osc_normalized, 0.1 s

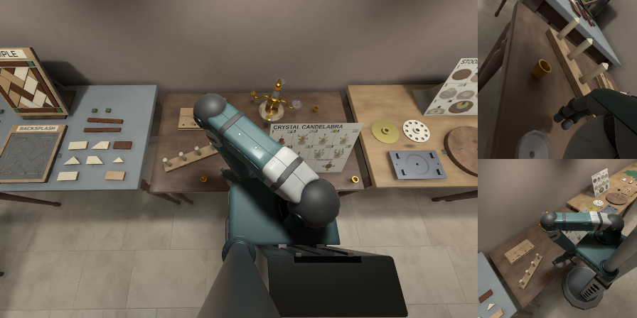R 247 209 46, 8 -7 -99, 58 81 0, 83, tips 15 -2 125, 24 96 126, 7 96 125. Base. Head 0 69. Camera -5 173 988, 36 0 -93, 0 -100 0

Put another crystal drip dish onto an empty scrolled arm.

[0.000, 0.000, 0.000, 0.000, 0.000, 0.000, -0.74, 0.000, 0.000, 0.000, 0.000, 0.000, 0.000, 0.000, 0.000, 0.000, 0.000, 0.000, 0.000, 0.000, 0.000]
